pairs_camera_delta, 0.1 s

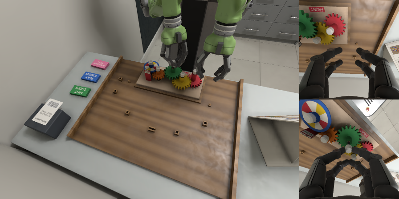R 109 -157 629, 17 72 67, 94 -33 11, 13, tips 18 -15 146, 18 14 146, -18 5 146, -18 -6 146. L 226 -96 562, 0 73 68, 93 25 -26, 34, tips 19 25 146, 18 -25 146, -18 -25 147, -18 25 147. Base. Camera 596, -9 -54 -84

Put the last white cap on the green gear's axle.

R: position x=+2 y=+7 z=+11 rotation rx=-0.1 ry=+0.0 rz=+0.0 grip=-13 thumb thumb_x=+0 thumb_y=+9 thumb_z=-4 index index_x=+0 index_y=-13 index_z=-5 middle middle_x=+0 middle_y=-13 middle_z=-6 ring ring_x=+0 ring_y=+12 ring_z=-5 | L: position x=+0 y=+0 z=+0 grip=-1 thumb thumb_x=+0 thumb_y=+0 thumb_z=+0 index index_x=+0 index_y=-1 index_z=+0 middle middle_x=+0 middle_y=+0 middle_z=+0 ring ring_x=+0 ring_y=+0 ring_z=+0 | base forward=+0 left=+0 turn_left=+0.0
